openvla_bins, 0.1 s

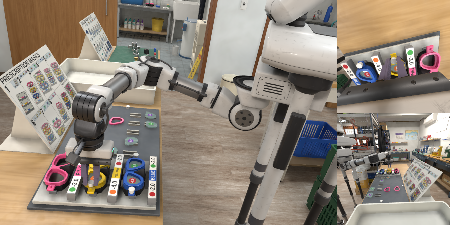R -210 183 752, -11 88 46, -99 -8 -8, 17. Base. Camera 619, 11 -88 -46

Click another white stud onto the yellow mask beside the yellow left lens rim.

128 128 128 128 128 128 20 128 128 128
